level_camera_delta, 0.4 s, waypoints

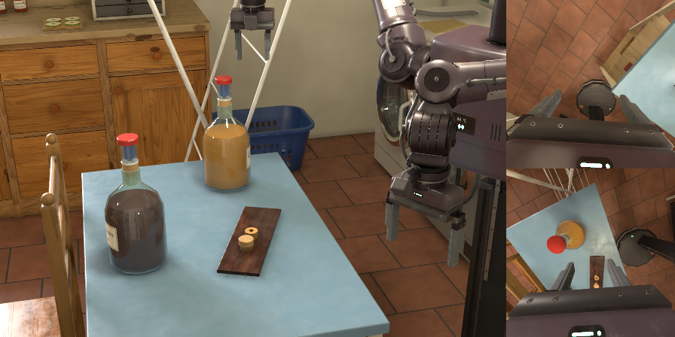R -9 530 1875, 0 100 0, 100 0 -10, 62. L 276 644 1081, 0 100 0, -70 0 71, 110. Base. Camera 919, -1 42 91, 100 2 0

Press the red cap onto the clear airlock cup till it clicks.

done
